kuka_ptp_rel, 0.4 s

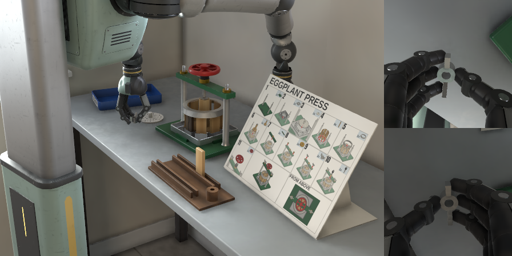R joints 85 14 -121 56 -60 13 -24, 636 -168 67, -1 0 -100, -95 32 1, 16, tips 0 -16 144, 23 11 145, 0 17 147, -23 10 145. L joints 85 43 -125 122 -58 -22 -76, 357 208 59, 0 0 -100, 51 -86 0, 16, tips 0 15 144, 23 -11 145, 0 -18 147, -23 -11 145. Torso joints 842. Base. Camera -766 -1180 780, 65 65 -39, 71 -71 0

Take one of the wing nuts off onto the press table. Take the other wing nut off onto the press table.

R: PTP_REL {A1 -5.05, A2 -2.77, A3 -0.25, A4 -7.68, A5 2.29, A6 0.39, A7 3.04}
R: GRIP(1.2)
L: PTP_REL {A1 -5.06, A2 -1.44, A3 -0.31, A4 -4.90, A5 3.49, A6 -2.54, A7 -1.65}
L: GRIP(1.1)
